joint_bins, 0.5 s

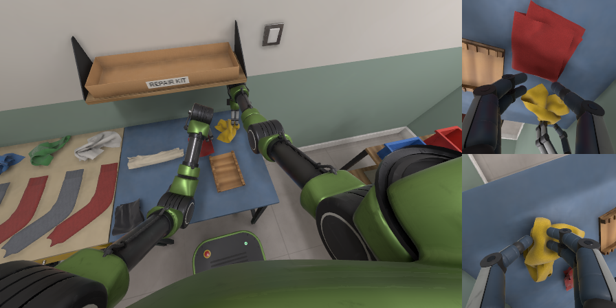R joints -2 53 36 -7 -68 -161, 744 -194 825, -30 8 -95, -91 25 31, 21, tips 0 -19 146, 12 20 146, -12 19 147. L joints -26 28 87 -22 -78 -141, 649 -20 878, 7 -9 -99, 97 23 5, 38, tips 0 28 146, 12 -27 147, -12 -27 147. Torso joints 559. Base. Camera 102 -17 1550, 51 -12 -85, -23 -97 0

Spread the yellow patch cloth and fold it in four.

128 124 136 128 124 128 10 128 134 128 128 124 128 128 123 128 128 128 128 128 128 128 77 128 128 128 128 128 128 128 128 128 128 128 128 128
